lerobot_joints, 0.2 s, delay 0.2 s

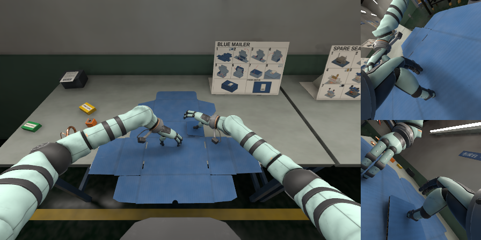R joints 38 27 -37 69 119 -33 -65, 576 -48 896, 33 52 -79, 41 67 62, 57, tips 12 4 104, 18 74 105, 3 74 105. L joints 53 33 -58 79 106 -68 -32, 469 45 866, 0 -1 -100, 2 100 -1, 58, tips 14 -4 105, 17 -74 105, 4 -76 106. Torso joints 316. Base. Head 0 45. Camera 104 0 1444, 66 0 -75, 0 -100 0
{"right_j1.pos": 38.2, "right_j2.pos": 26.8, "right_j3.pos": -36.9, "right_j4.pos": 68.8, "right_j5.pos": 118.8, "right_j6.pos": -33.4, "right_j7.pos": -65.3, "right_grip.pos": 71, "right_thumb_x.pos": 12.5, "right_thumb_y.pos": 4.1, "right_thumb_z.pos": 104.1, "right_index_x.pos": 17.7, "right_index_y.pos": 73.8, "right_index_z.pos": 105.4, "right_middle_x.pos": 3.5, "right_middle_y.pos": 73.9, "right_middle_z.pos": 105.1, "left_j1.pos": 52.6, "left_j2.pos": 33.0, "left_j3.pos": -57.5, "left_j4.pos": 79.2, "left_j5.pos": 105.5, "left_j6.pos": -67.8, "left_j7.pos": -32.1, "left_grip.pos": 72, "left_thumb_x.pos": 14.0, "left_thumb_y.pos": -4.1, "left_thumb_z.pos": 104.7, "left_index_x.pos": 17.3, "left_index_y.pos": -74.4, "left_index_z.pos": 105.3, "left_middle_x.pos": 3.5, "left_middle_y.pos": -75.7, "left_middle_z.pos": 106.3, "t1.pos": 316.1, "forward.pos": 0.0, "left.pos": 0.0, "turn_left.pos": 0.0, "pan.pos": 0.0, "tilt.pos": 45.0}

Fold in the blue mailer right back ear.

{"right_j1.pos": 38.1, "right_j2.pos": 26.7, "right_j3.pos": -36.8, "right_j4.pos": 68.8, "right_j5.pos": 118.9, "right_j6.pos": -33.5, "right_j7.pos": -65.5, "right_grip.pos": 72, "right_thumb_x.pos": 12.1, "right_thumb_y.pos": 3.5, "right_thumb_z.pos": 103.8, "right_index_x.pos": 17.7, "right_index_y.pos": 74.0, "right_index_z.pos": 105.4, "right_middle_x.pos": 3.4, "right_middle_y.pos": 73.7, "right_middle_z.pos": 105.1, "left_j1.pos": 52.5, "left_j2.pos": 33.0, "left_j3.pos": -57.5, "left_j4.pos": 79.2, "left_j5.pos": 105.6, "left_j6.pos": -67.9, "left_j7.pos": -32.1, "left_grip.pos": 72, "left_thumb_x.pos": 13.3, "left_thumb_y.pos": -4.0, "left_thumb_z.pos": 104.1, "left_index_x.pos": 17.5, "left_index_y.pos": -74.9, "left_index_z.pos": 105.4, "left_middle_x.pos": 2.8, "left_middle_y.pos": -75.2, "left_middle_z.pos": 105.8, "t1.pos": 316.2, "forward.pos": -0.1, "left.pos": 0.0, "turn_left.pos": 0.0, "pan.pos": 0.0, "tilt.pos": 45.0}
